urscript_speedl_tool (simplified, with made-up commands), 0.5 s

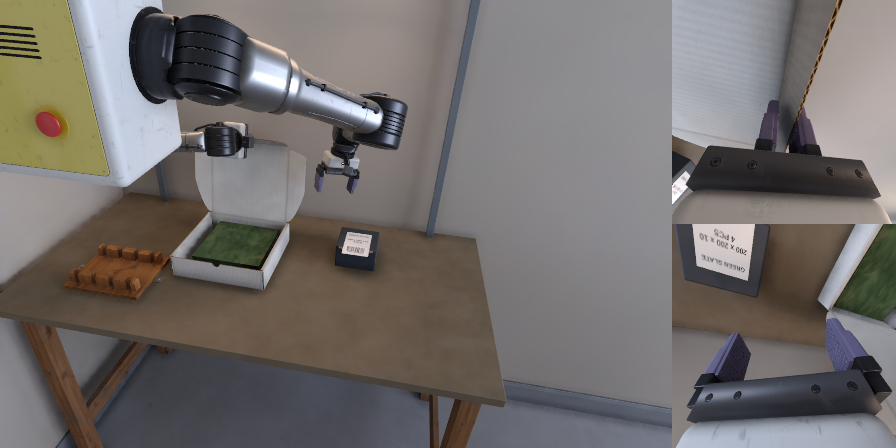R 26 579 1146, -16 98 -6, -93 -17 -33, 94. L -241 466 1200, 18 32 93, 6 -95 31, 16. Base. Camera 792, 3 53 85, 100 -5 0

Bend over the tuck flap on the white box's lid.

right: speedl(in_tool([0.000, 0.001, 0.000, 0.00, 0.00, 0.00]), a=5)
right: rq_move(0)
left: speedl(in_tool([0.001, -0.009, 0.034, -0.65, -0.01, 0.00]), a=5)
left: rq_move(215)
set_base([0.000, 0.000, 0.000])
